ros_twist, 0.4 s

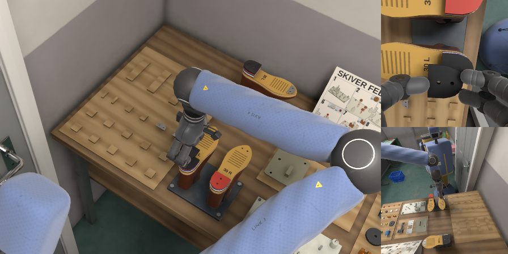R 612 -194 186, 1 1 -100, -96 28 -1, 40, tips 0 -32 159, 15 31 160, -15 31 160. Base. Camera -167 -329 1384, 58 10 -81, 28 -96 8

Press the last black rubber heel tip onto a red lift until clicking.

twist: {linear: {x: -0.089, y: -0.191, z: -0.011}, angular: {x: 0.00, y: 0.00, z: 0.00}}
gripper: {position: 0.025}
thumb: {thumb_x: 0.000, thumb_y: 0.000, thumb_z: 0.000}
index: {index_x: 0.000, index_y: 0.000, index_z: 0.000}
middle: {middle_x: 0.000, middle_y: 0.000, middle_z: 0.000}
cmd_vel: {linear: {x: 0.000, y: 0.000}, angular: {z: 0.000}}
